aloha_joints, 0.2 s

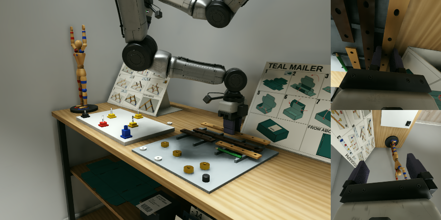R joints 54 -17 -57 73 39 -90 10, 494 237 396, 15 35 -93, -85 53 6, 94. L joints 24 0 -105 85 24 -79 -39, 133 -109 45, 0 -1 -100, 62 -78 1, 23. Torso joints 542. Camera -702 146 336, 97 -3 -25, -3 -100 -1
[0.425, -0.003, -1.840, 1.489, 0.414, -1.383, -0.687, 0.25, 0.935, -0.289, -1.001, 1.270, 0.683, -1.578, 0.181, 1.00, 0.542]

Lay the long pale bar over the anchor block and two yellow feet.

[0.447, 0.026, -1.821, 1.583, 0.427, -1.455, -0.663, 0.00, 0.936, -0.290, -1.001, 1.268, 0.683, -1.578, 0.181, 1.00, 0.542]
